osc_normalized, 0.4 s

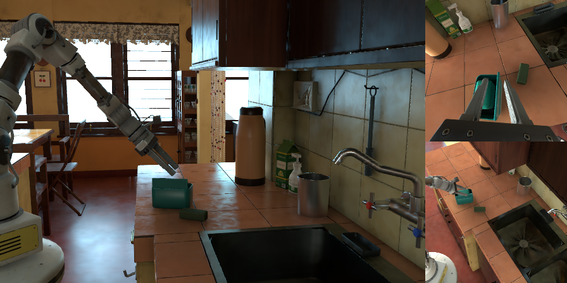R 600 -31 304, 47 -50 -73, -85 -47 -22, 36. Camera -388 -891 599, 81 57 -15, 58 -81 0

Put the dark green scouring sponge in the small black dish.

[-0.178, -0.240, 0.003, 0.415, -0.103, 0.056, 0.09]
